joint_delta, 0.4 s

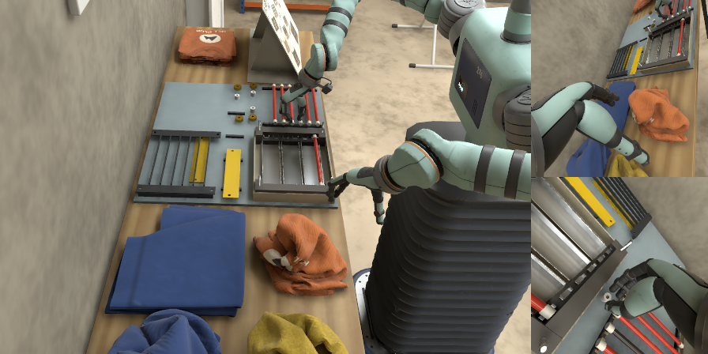R joints 89 69 -108 116 65 -57 103, 463 -233 69, -18 0 -98, 98 -1 -18, 13, tips 13 27 105, 20 52 106, 5 52 105. L joints 80 114 -76 127 126 -49 -1, 393 333 261, 0 0 -100, -77 64 0, 81, tips 13 10 103, 18 -89 104, 3 -90 105. Torso joints 263. Base. Camera 600 1022 927, -4 -75 -66, -100 1 5

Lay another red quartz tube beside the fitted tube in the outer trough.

R499539459316726637128501t500500500i500501499m500500500 L497497497499495505500500 T503 B500500500
